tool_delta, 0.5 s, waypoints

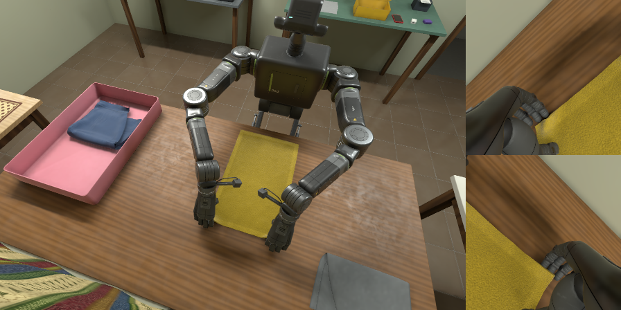R -61 844 311, 6 98 20, -16 21 -97, 63, tips 22 1 123, 20 83 123, 5 75 123, -13 76 122, -27 79 109. L 163 842 232, 6 98 20, 40 -21 89, 41, tips 15 -19 125, 21 -75 126, 4 -75 126, -13 -75 122, -28 -75 110. Base. Camera 870, 2 82 57, 100 -2 0

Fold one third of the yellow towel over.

R500505497500500500484t493515501i501496502m500502501r500502500l500502500 L500496500500500500505t500502500i500497500m500498499r501498499l501495500 B500500500
